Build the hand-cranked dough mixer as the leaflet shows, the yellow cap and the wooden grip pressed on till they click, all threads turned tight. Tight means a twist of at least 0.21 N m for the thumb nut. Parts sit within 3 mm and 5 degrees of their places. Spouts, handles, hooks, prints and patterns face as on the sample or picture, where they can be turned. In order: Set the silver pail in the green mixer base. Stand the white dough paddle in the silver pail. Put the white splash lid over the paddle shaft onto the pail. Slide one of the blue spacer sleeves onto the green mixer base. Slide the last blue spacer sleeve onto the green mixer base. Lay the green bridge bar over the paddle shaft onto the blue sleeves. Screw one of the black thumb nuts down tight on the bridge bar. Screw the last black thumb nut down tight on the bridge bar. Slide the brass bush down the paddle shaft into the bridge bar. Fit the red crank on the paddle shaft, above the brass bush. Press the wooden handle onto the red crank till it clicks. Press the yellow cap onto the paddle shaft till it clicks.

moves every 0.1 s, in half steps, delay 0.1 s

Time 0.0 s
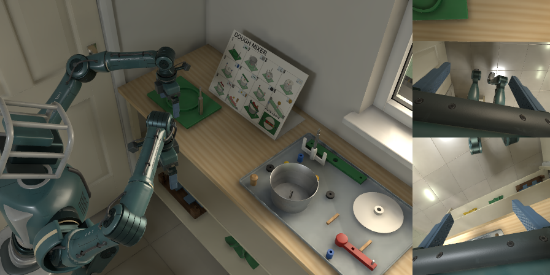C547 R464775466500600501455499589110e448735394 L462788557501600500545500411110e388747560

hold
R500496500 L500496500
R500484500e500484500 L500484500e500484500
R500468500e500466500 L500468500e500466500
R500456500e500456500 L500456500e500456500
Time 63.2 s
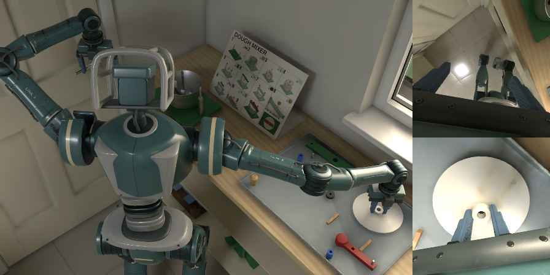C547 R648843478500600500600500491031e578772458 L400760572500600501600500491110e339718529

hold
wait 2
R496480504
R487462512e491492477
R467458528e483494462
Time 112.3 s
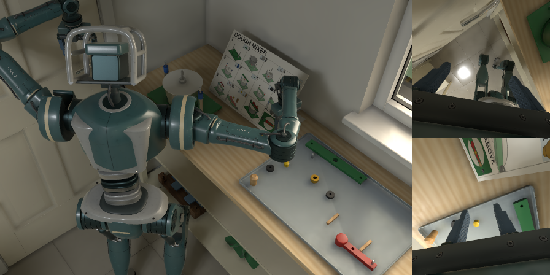C547 R575821556500600500585500552045e555764483 L378760599500600501600500491110e317718556

R598530458500488498500
R600532460500486498500
R599534464500488500500
R597536467500488500500
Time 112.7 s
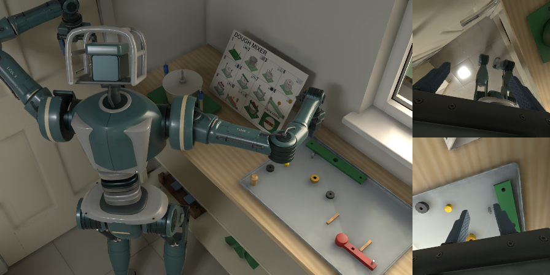C547 R597827547499600500580500560045e556765486 L378760599500600501600500491110e317719556

R593534467500488498500
R583532470500490498500
R570532476500490498500
R549530486
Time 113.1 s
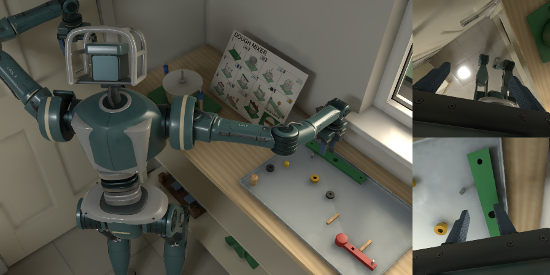C547 R616835540499600500575500566045e558766496 L378760599500600501600500491110e317719556

R527528493500496500500
R512518499
hold
R500500500
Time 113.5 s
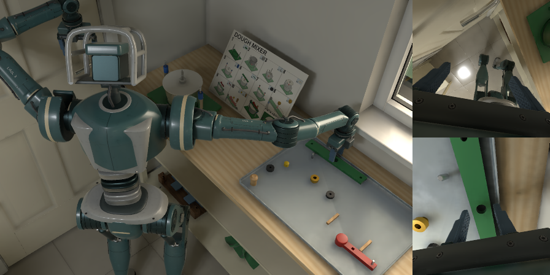C547 R621839539499600500574500568045e559767501 L378760599500600501600500491110e317719556

hold
hold
R502506496500502498500
R503512492498504498500
hold
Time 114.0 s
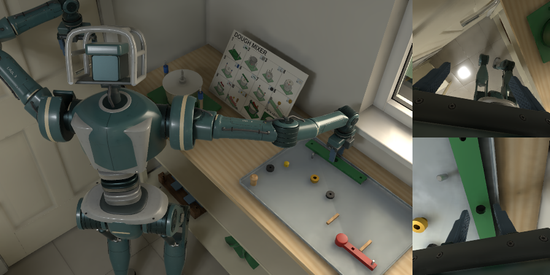C547 R621840538500600500574500567045e559767500 L378760599500600501600500491110e317719556

hold
hold
R500502500500500500497
R500506500
R500510502502500500500
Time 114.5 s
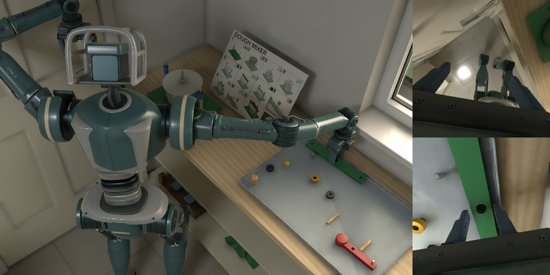C547 R622841538500600499575500566042e559767501 L378760599500600501600500491110e317719556

R498510502
R500512500
R500512500
R500512502
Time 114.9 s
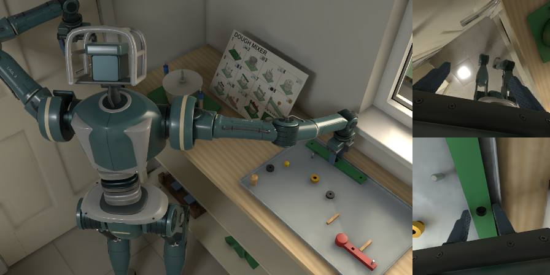C547 R622844538500600500575500566042e559767502 L378760599500600501600500491110e317719556

R500510500
R500506500
hold
hold
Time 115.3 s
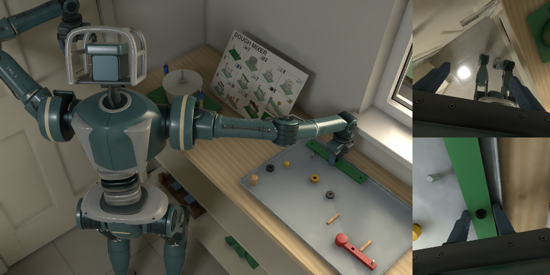C547 R622845538500600500575500566042e559767502 L378760599500600501600500491110e317719556

R500500500500500500460
R500500500500500500460
R500500500500500500460
hold
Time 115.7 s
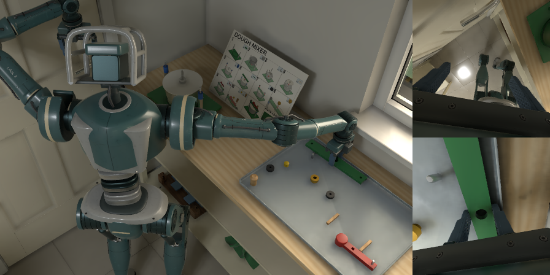C547 R622845538500600500575500566040e559767502 L378760599500600501600500491110e317719556

hold
hold
R493482495
R487462491
R481440496e492494453
